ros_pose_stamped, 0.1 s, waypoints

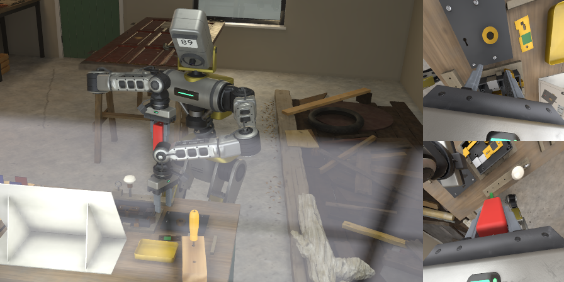R 328 39 271, 0 0 -100, 6 -100 0, 42. L 443 142 73, 0 0 -100, 100 -6 0, 47. Base. Camera 1733 1149 1027, -78 -49 -39, -55 84 3
right_pose: {position: {x: 0.3281, y: 0.0394, z: 0.2707}, orientation: {x: 1.000, y: 0.031, z: -0.001, w: 0.001}}
right_gripper: {position: 0.0419}
left_pose: {position: {x: 0.4431, y: 0.1424, z: 0.0725}, orientation: {x: -0.729, y: -0.685, z: -0.001, w: 0.000}}
left_gripper: {position: 0.0467}
base: {forward: 0.0000, left: 0.0000, turn_left: 0.000}

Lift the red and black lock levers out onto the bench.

right_pose: {position: {x: 0.3283, y: 0.0400, z: 0.2717}, orientation: {x: 1.000, y: 0.026, z: -0.002, w: 0.001}}
right_gripper: {position: 0.0316}
left_pose: {position: {x: 0.4649, y: 0.0678, z: 0.0736}, orientation: {x: -0.608, y: -0.794, z: -0.002, w: 0.002}}
base: {forward: 0.0000, left: 0.0000, turn_left: -0.001}
